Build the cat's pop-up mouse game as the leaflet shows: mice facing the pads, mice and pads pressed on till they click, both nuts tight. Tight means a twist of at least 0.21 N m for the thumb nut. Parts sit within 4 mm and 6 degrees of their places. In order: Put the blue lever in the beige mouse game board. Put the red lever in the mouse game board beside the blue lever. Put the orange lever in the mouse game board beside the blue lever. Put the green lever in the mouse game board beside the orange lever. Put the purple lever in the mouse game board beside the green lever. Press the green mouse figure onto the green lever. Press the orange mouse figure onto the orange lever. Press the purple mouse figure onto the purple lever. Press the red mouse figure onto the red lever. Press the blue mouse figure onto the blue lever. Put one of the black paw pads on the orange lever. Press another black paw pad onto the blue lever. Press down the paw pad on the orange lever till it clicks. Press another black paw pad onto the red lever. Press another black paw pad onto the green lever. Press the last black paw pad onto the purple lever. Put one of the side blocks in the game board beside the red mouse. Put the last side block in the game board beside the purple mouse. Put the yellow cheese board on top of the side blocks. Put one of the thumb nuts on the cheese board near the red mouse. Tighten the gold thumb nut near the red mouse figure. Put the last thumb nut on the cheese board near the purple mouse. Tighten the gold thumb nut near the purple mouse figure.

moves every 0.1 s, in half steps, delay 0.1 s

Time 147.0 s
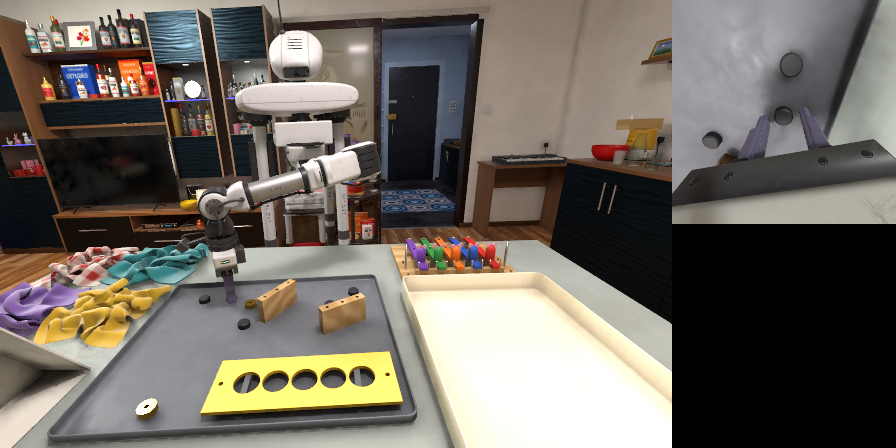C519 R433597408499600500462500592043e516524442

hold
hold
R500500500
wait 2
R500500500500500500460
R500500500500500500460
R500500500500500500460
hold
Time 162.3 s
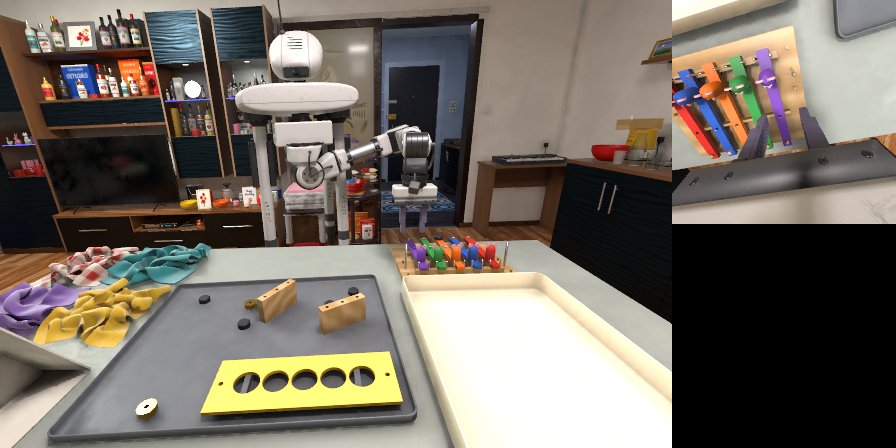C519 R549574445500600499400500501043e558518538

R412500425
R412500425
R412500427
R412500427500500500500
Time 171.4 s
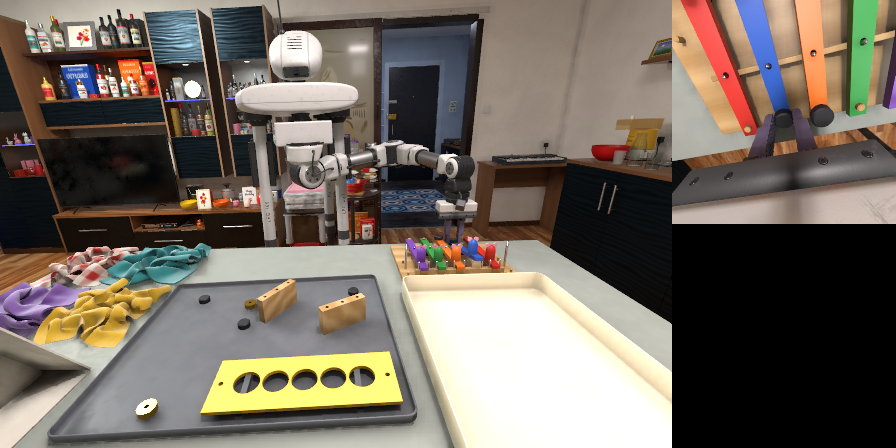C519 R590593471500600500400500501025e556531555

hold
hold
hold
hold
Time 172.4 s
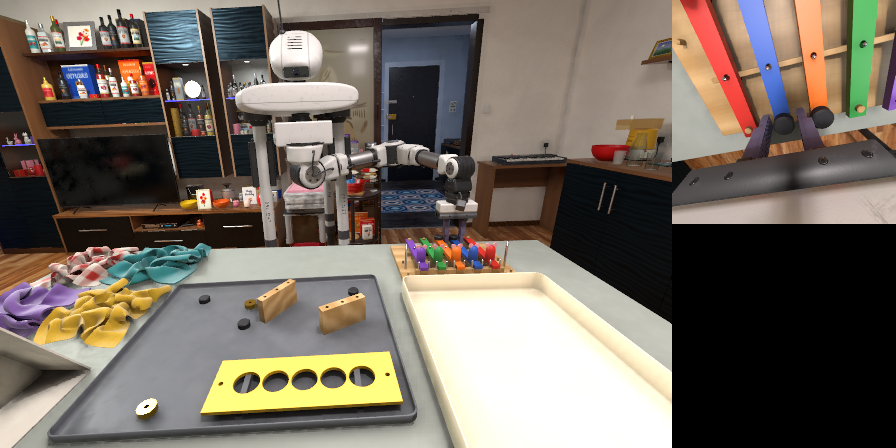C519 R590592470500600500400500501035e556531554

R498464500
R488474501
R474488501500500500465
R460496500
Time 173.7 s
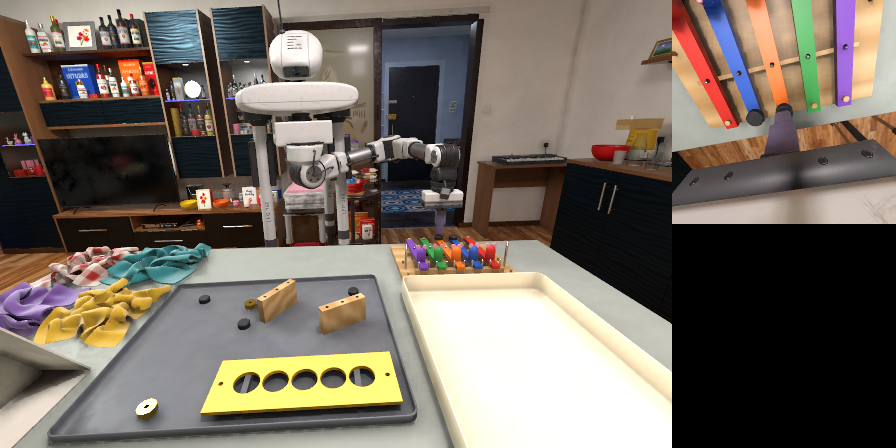C519 R578584470500600500400500501000e554527558

R498518502498500500500
R500518502490500499500
R500516504480500501500
R500516506476500501500
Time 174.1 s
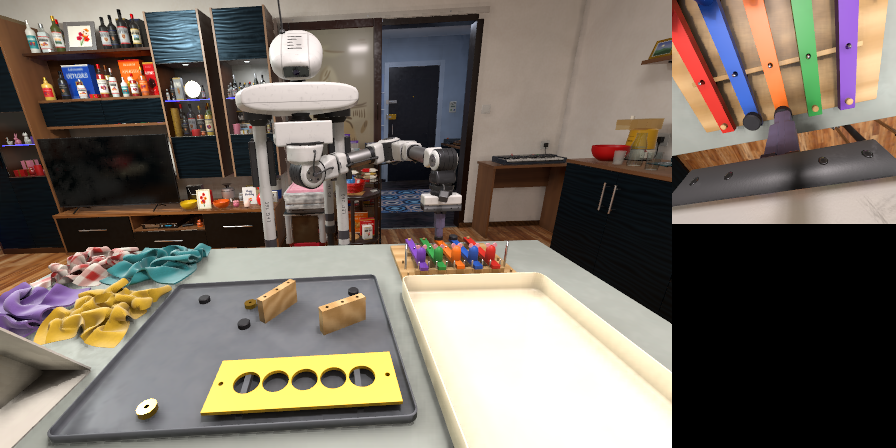C519 R578587471500600495400500501000e554529560

R500516504478500501500
R500514500486500499500
R500514498
R500516498500500500500
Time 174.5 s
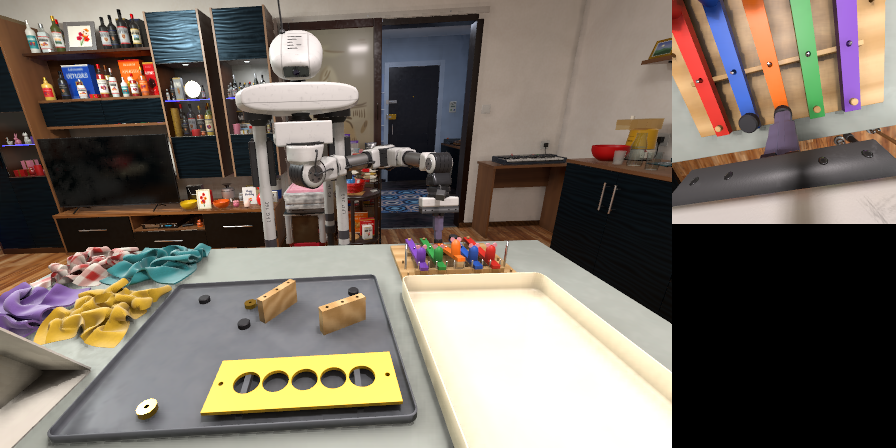C519 R578590471501598482400501501000e550536568

R500518496
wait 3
R500510498
R500502500
R500494500510500501500
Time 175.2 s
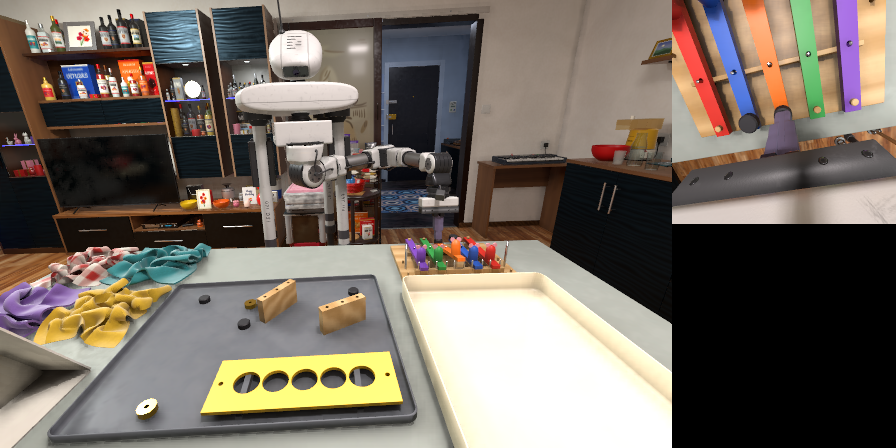C519 R578590471500598482400501501000e550536568

R500486498520500501500
R500480496524500499500
R500478496522500499500
R502480496514500499500
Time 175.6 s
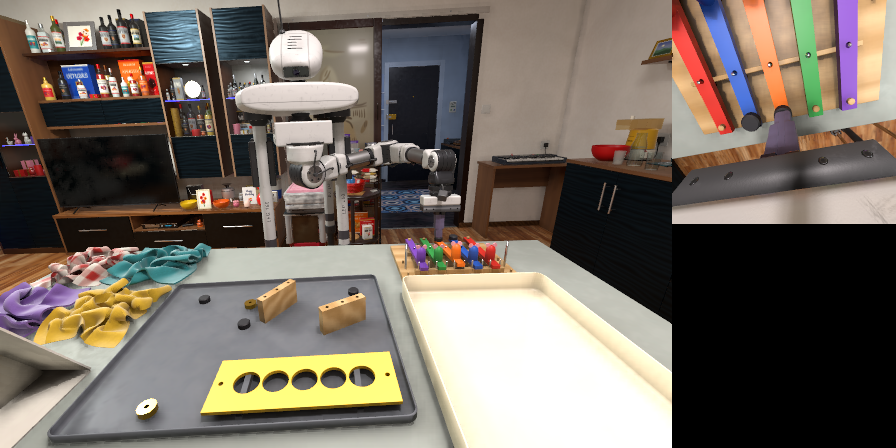C519 R578588471500600493400500501000e553530562

R502484496
R500490498
hold
R500500500
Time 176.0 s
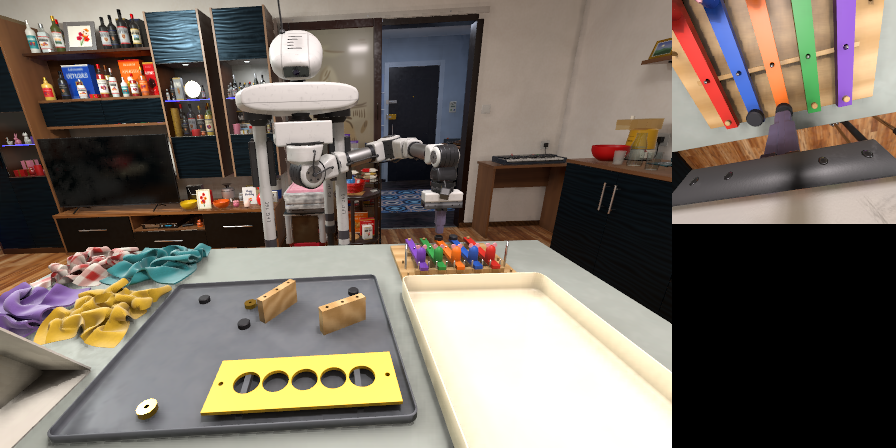C519 R578584470501600499400501501000e554527558

hold
hold
R498484500
R492466498500500500540
R469456488500500500540
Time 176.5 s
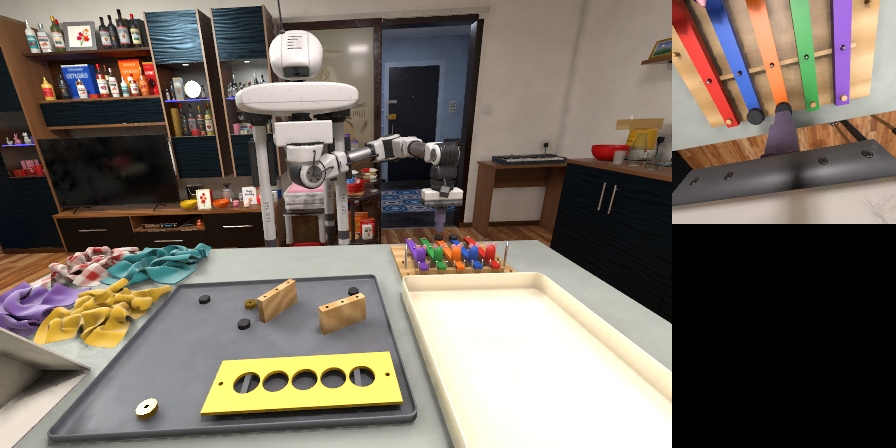C519 R578582470500600499400500501000e554526558

R443458477500500500540
R418472467500498500540
R398484460500498502533
R390494458
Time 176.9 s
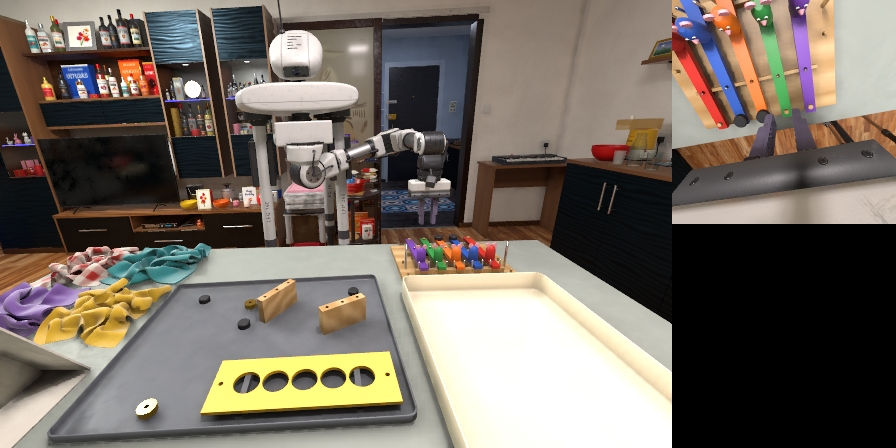C519 R564574465501600499400501500031e554520556

R388498458
R388500458
R388500458
R390500458500498500500
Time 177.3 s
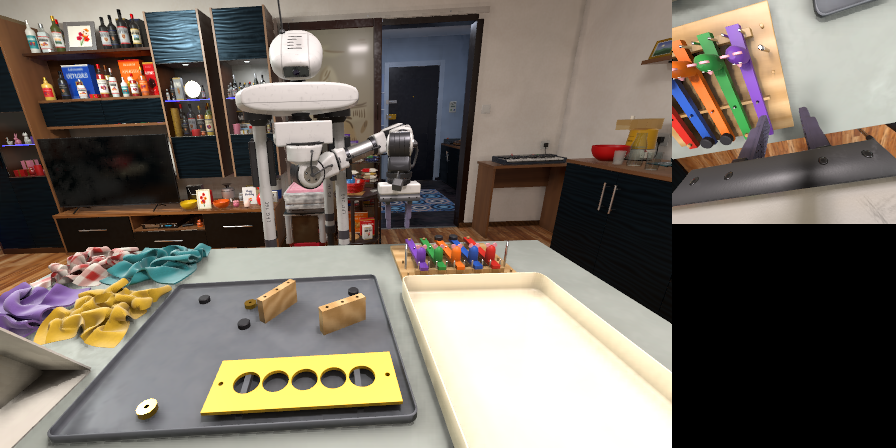C519 R540574455500600499400500500042e556516547

R390500458
R390500458
R388500456e512512396
R388500458e508518388
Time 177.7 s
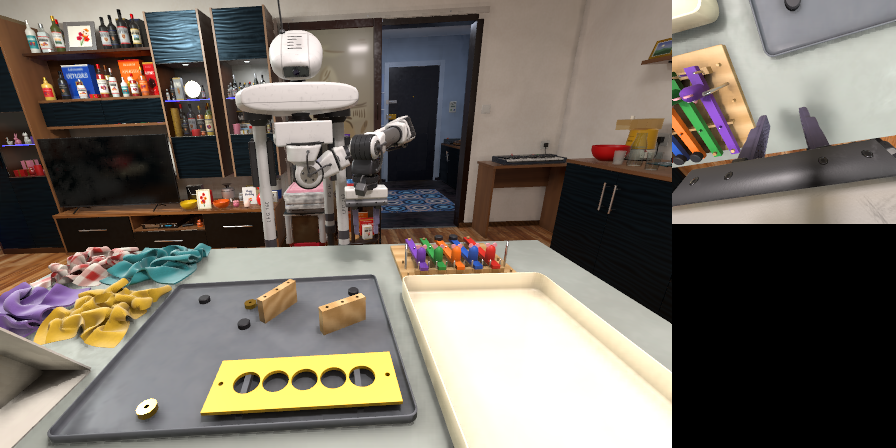C519 R516574446501600499400501499042e557510529

R390500458e492498385
R390500458500498502500e487508379
R388500458e477514375
R390500456e461498378
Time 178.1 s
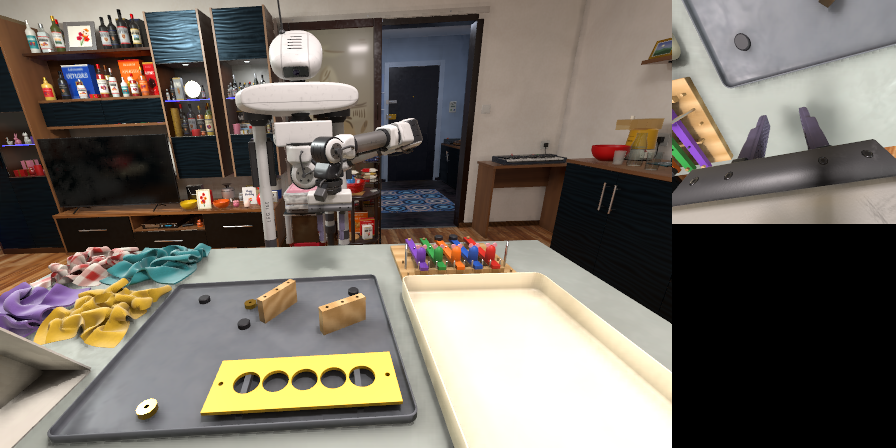C519 R492574437500600499400500498042e557512504

R390500458500500500500e448484383
R388500458e445510381
R388500458e438522384
R390500458e426510394
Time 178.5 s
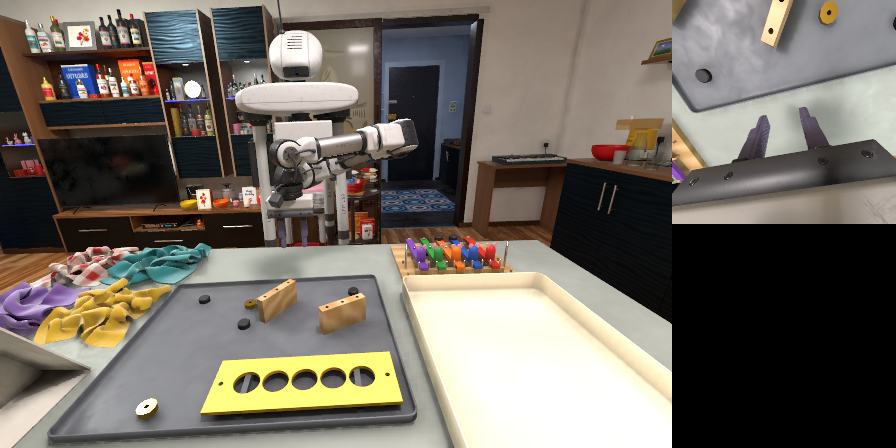C519 R468574428500600500400500498042e547512477

R390500458498498500500e417494405
R390502458
R390502456
R390502456
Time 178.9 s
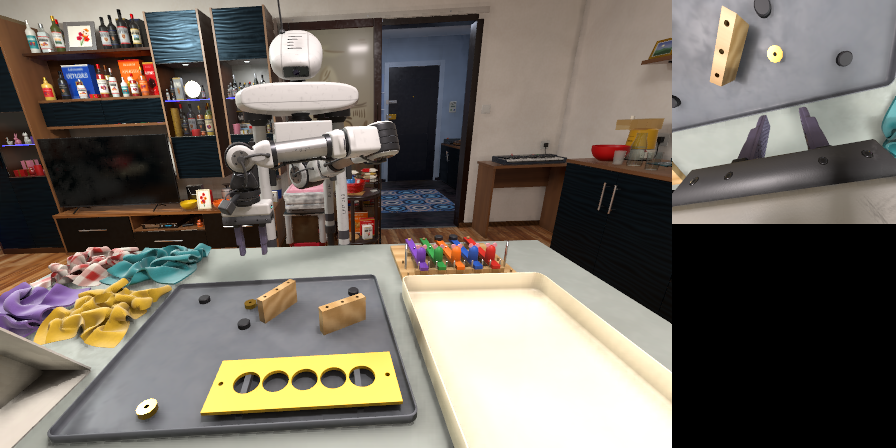C519 R444574418500600499400500497042e530513456

R392504458
R406512463498498500500
R424522470
R449532479
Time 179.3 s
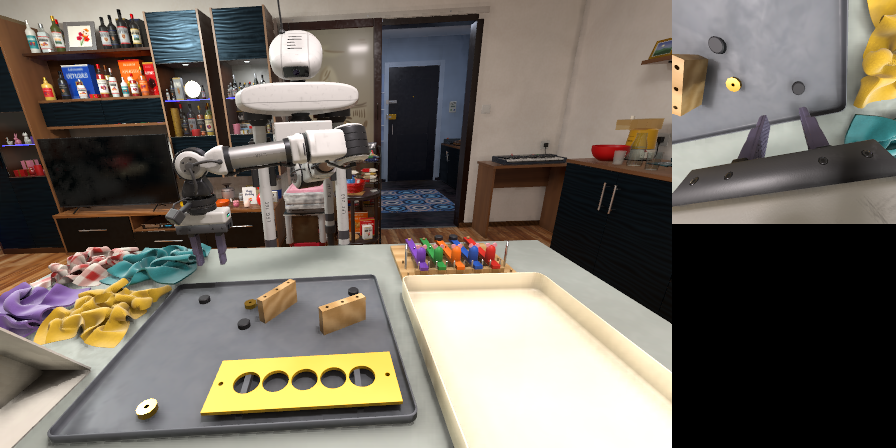C519 R422576410501600499400501496042e509513442

R471536488
R486528493
R496518496
R500510500
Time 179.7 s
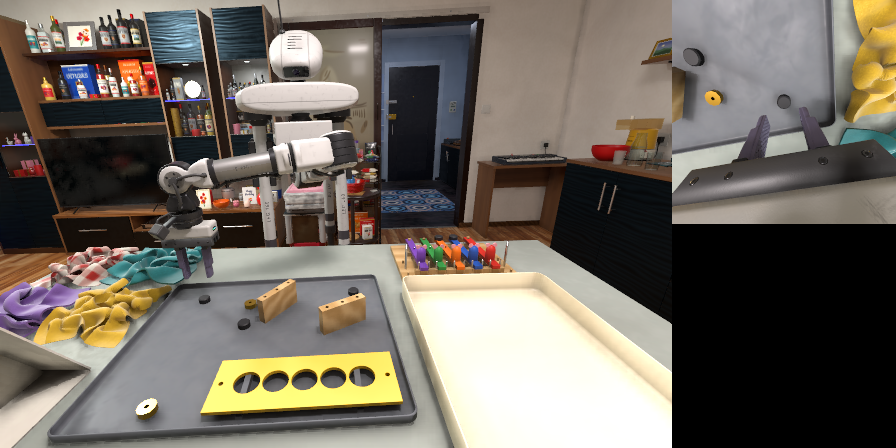C519 R416582407500600499400500496042e501517438

hold
hold
hold
hold
R500514500
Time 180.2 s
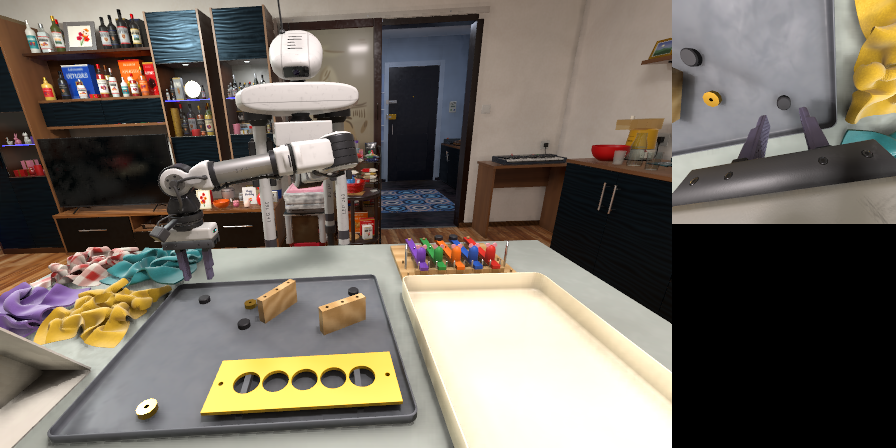C519 R416583407500600499400500496042e501517438

R500532500
R500542500
R500544502
R500544502
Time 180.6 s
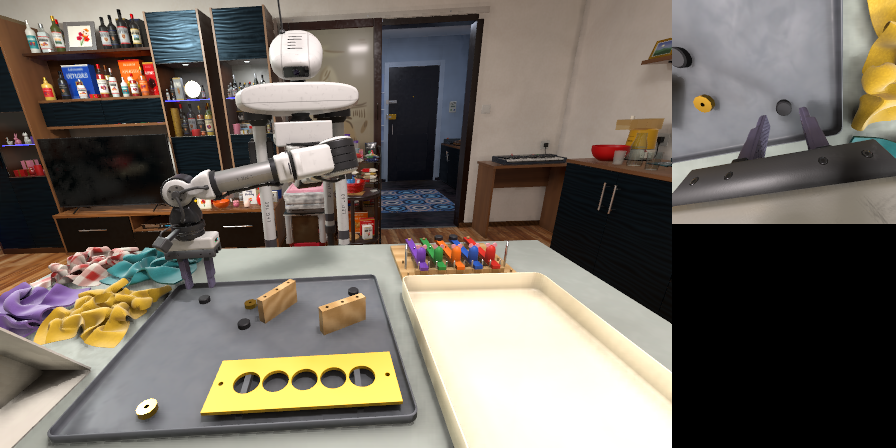C519 R416590407500600499400500496042e501520437

R500544502
R500534502
R500522502
R500510500
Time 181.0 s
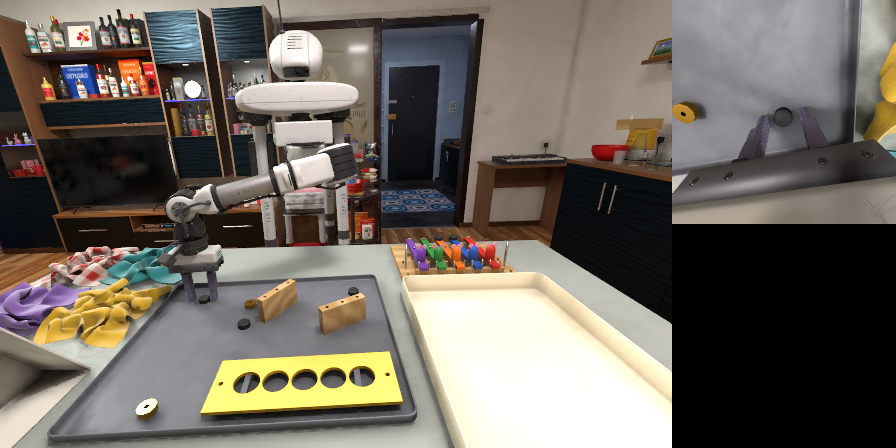C519 R416598408500600499400500496042e501524436

hold
hold
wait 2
R500500500500500502460
R500500500500500502460
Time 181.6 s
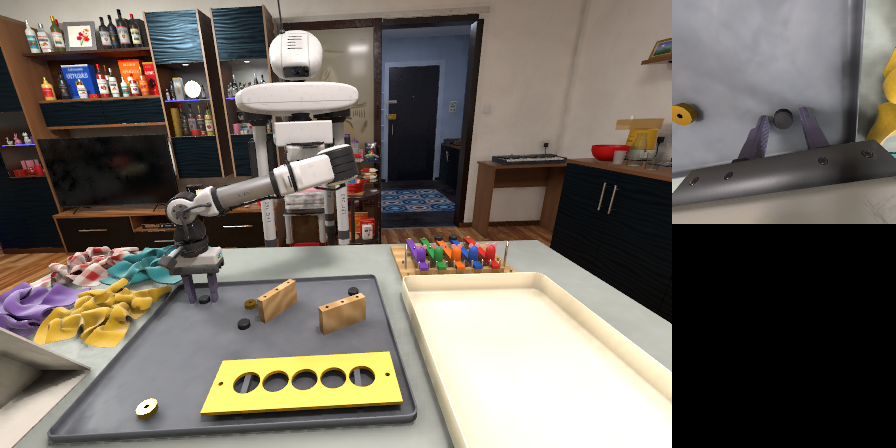C519 R416599408500600499400500496042e501525436

R500500500500500500460
R500500500
R500500500500500500468
hold
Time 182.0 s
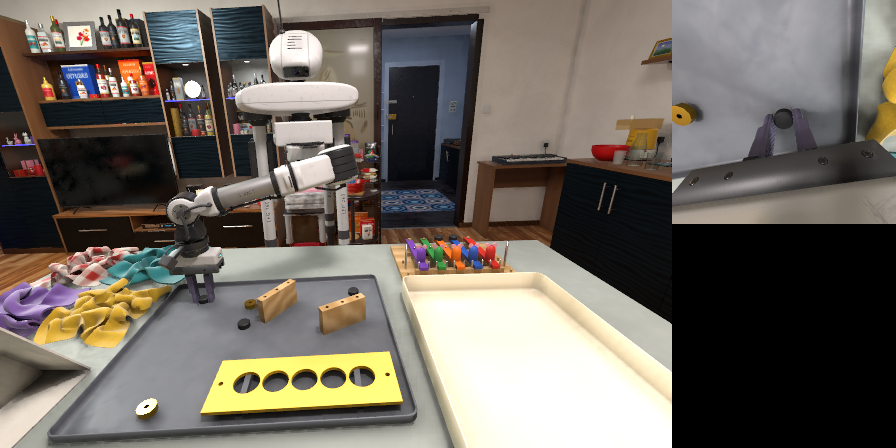C519 R416599408500600499400500496025e501525436

R500492500
R500480500
R500460500
R500438500
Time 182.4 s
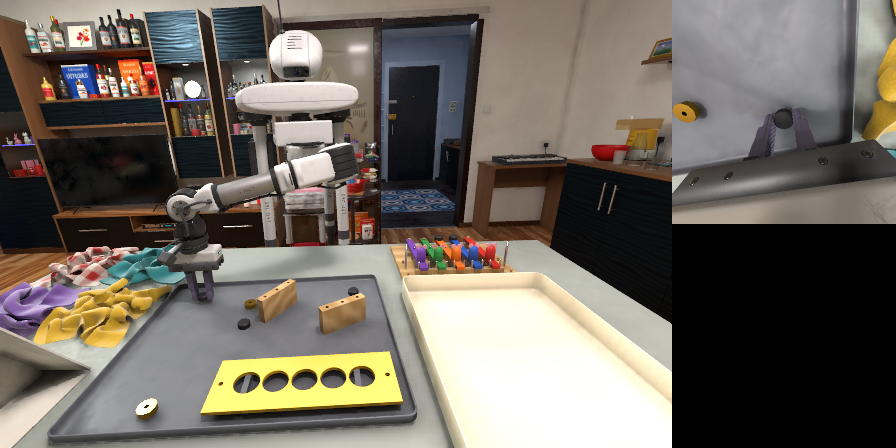C519 R416596408499600499400499496025e501524436

R510420503
R526406507e525460521
R553418517e550466531
R587450527
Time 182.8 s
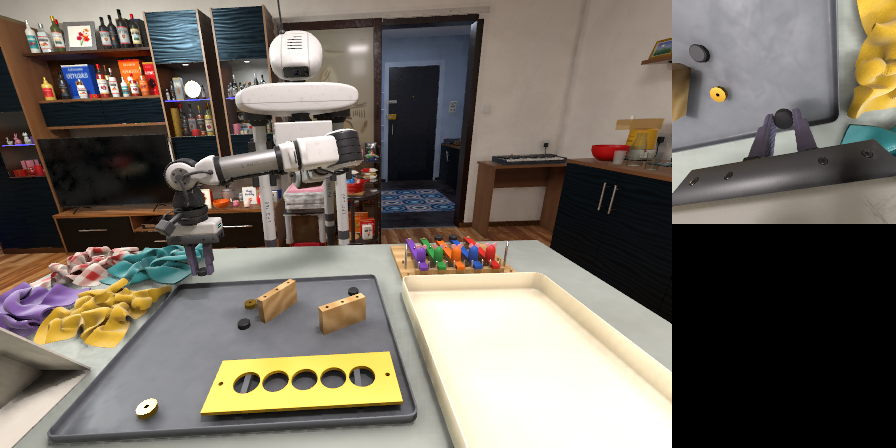C519 R419578409499600498400499496025e504516439

R608478536
R614494538
R616498538
R616500538502502498500
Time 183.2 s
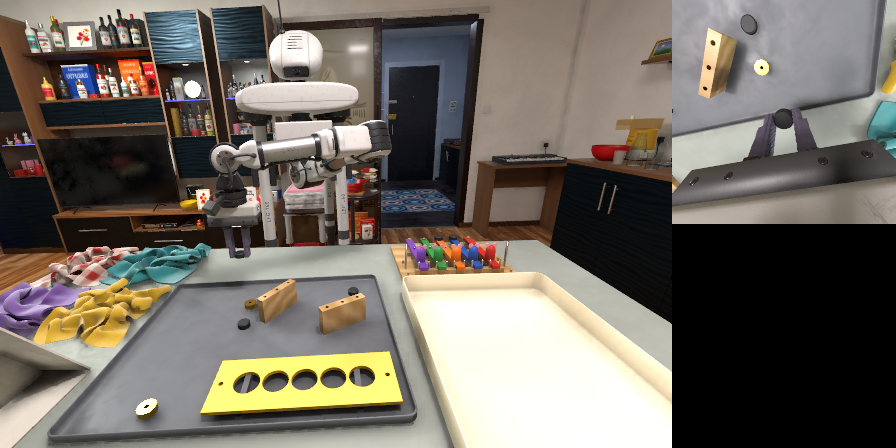C519 R442573417499600498400499496025e523512451

R616502538e591514585
R614502538
R614500538502500500500
R614500538
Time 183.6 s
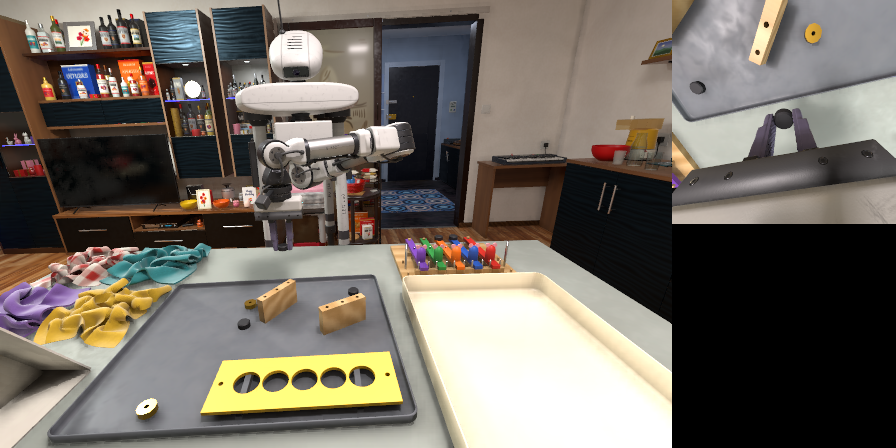C519 R467573425500600499400500497025e543514470

R616500538
R616502538500502500500
R614500538
R614500538e532528610
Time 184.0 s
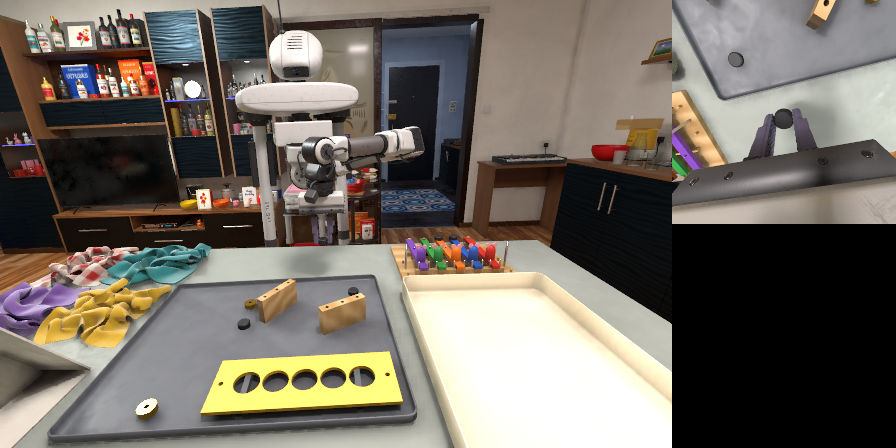C519 R492573433499600499400499498025e556518494

R614500538e522530603
R614502536
R614502536502502498500
R614500538
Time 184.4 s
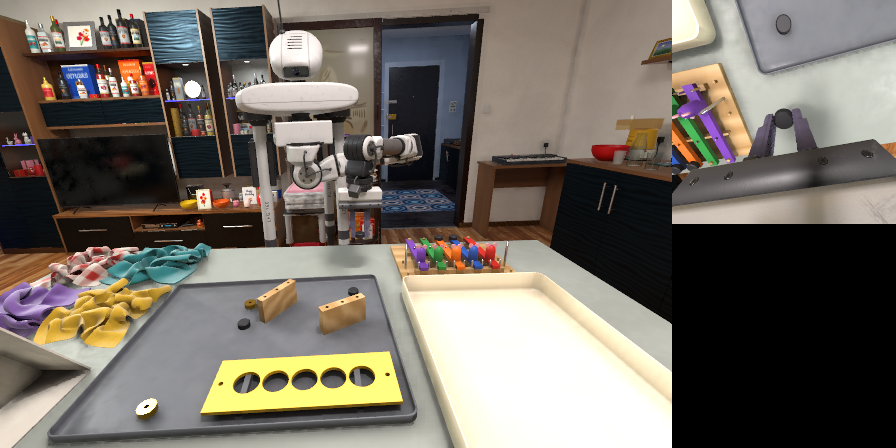C519 R517574442499600499400499499025e562525518

R616500536
R616500538
R614502538
R614502536500502498500
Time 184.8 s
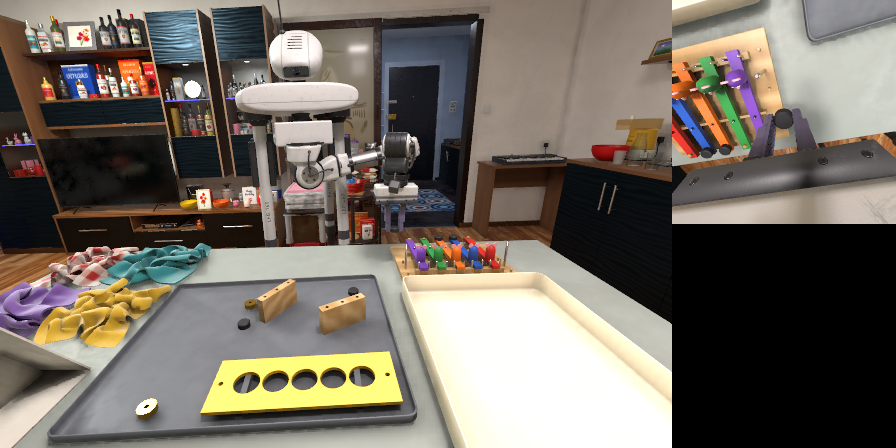C519 R542573450500600500400500499025e561529536

R614500536
R614500536e486482543
R614500538e486476533
R616500538
